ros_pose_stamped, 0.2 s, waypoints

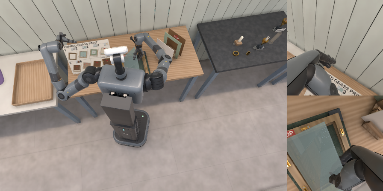R 487 17 135, -68 39 -62, 35 -57 -74, 0, tips 17 39 123, 24 53 124, 6 51 124, -13 48 121. L 353 488 470, 63 -40 -67, -41 -90 14, 96, tips 17 13 122, 29 -106 123, 6 -107 125, -18 -107 121. Base. Camera -449 -226 1529, 38 6 -92, 17 -99 0
right_pose: {position: {x: 0.4866, y: 0.0166, z: 0.1348}, orientation: {x: -0.843, y: -0.319, z: 0.275, w: 0.335}}
right_gripper: {position: 0.0000}
right_thumb: {thumb_x: 0.0173, thumb_y: 0.0386, thumb_z: 0.1229}
right_index: {index_x: 0.0241, index_y: 0.0535, index_z: 0.1242}
right_middle: {middle_x: 0.0056, middle_y: 0.0508, middle_z: 0.1243}
right_ring: {ring_x: -0.0127, ring_y: 0.0485, ring_z: 0.1209}
left_pose: {position: {x: 0.3526, y: 0.4882, z: 0.4699}, orientation: {x: 0.897, y: -0.168, z: 0.381, w: 0.150}}
left_gripper: {position: 0.0960}
left_thumb: {thumb_x: 0.0168, thumb_y: 0.0126, thumb_z: 0.1220}
left_index: {index_x: 0.0291, index_y: -0.1059, index_z: 0.1235}
left_middle: {middle_x: 0.0056, middle_y: -0.1069, middle_z: 0.1246}
left_ring: {ring_x: -0.0180, ring_y: -0.1070, ring_z: 0.1210}
base: {forward: 0.0000, left: 0.0000, turn_left: 0.000}

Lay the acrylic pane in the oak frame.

right_pose: {position: {x: 0.4878, y: 0.0113, z: 0.1396}, orientation: {x: -0.842, y: -0.319, z: 0.275, w: 0.336}}
right_gripper: {position: 0.0024}
right_thumb: {thumb_x: 0.0169, thumb_y: 0.0355, thumb_z: 0.1234}
right_index: {index_x: 0.0241, index_y: 0.0558, index_z: 0.1243}
right_middle: {middle_x: 0.0056, middle_y: 0.0544, middle_z: 0.1248}
right_ring: {ring_x: -0.0127, ring_y: 0.0520, ring_z: 0.1208}
left_pose: {position: {x: 0.3530, y: 0.4881, z: 0.4701}, orientation: {x: 0.897, y: -0.168, z: 0.381, w: 0.150}}
